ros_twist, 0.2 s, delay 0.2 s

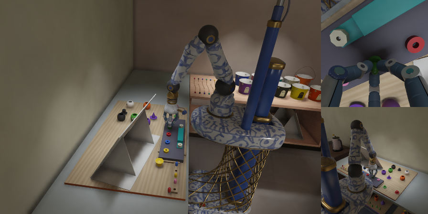R 351 70 63, -1 0 -100, 86 50 -1, 8, tips 0 -11 147, 11 6 146, -11 6 146. Base. Camera 309 1219 787, 8 -88 -47, -99 -12 6

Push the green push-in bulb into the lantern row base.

twist: {linear: {x: 0.000, y: 0.000, z: 0.000}, angular: {x: 0.00, y: 0.00, z: 0.00}}
gripper: {position: 0.010}
thumb: {thumb_x: 0.000, thumb_y: -0.051, thumb_z: 0.021}
index: {index_x: 0.051, index_y: 0.028, index_z: 0.026}
middle: {middle_x: -0.051, middle_y: 0.033, middle_z: 0.026}
cmd_vel: {linear: {x: 0.000, y: 0.000}, angular: {z: 0.00}}
